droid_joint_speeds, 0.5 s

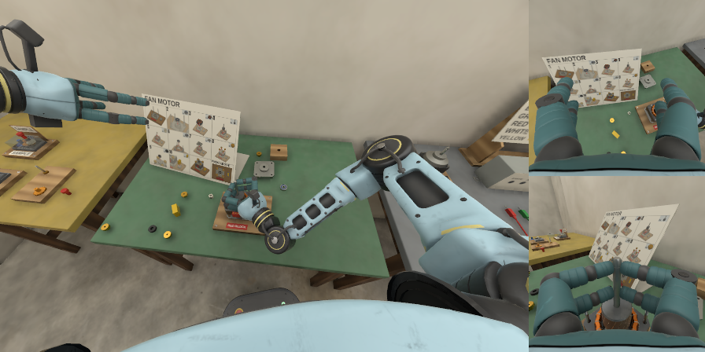R joints 77 22 -131 116 -42 -82 -147, 457 30 986, 87 49 1, 49 -87 0, 4, tips 19 -10 109, 19 10 108, -19 10 108, -19 -10 109. L joints 45 57 -9 120 -101 81 -83, 520 230 1240, 67 -47 -57, -58 -82 0, 112, tips 19 66 131, 19 -66 131, -19 -66 131, -19 66 131. Torso joints 749. Base. Camera 128 -11 1441, 60 -11 -79, -17 -99 0

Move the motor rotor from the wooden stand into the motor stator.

[-0.06, -0.03, -0.02, -0.08, -0.04, 0.00, 0.03, 1.00, 0.000, 0.000, 0.000, 0.000, 0.000, 0.000, 0.000, 0.000, 0.000, 0.000, 0.000, 0.000, 0.00, 0.00, 0.00, 0.00, 0.00, 0.00, 0.00, 0.00, 0.000, 0.000, 0.000, 0.000, 0.000, 0.000, 0.000, 0.000, 0.000, 0.000, 0.000, 0.000, 0.000, 0.000, 0.000, 0.000]
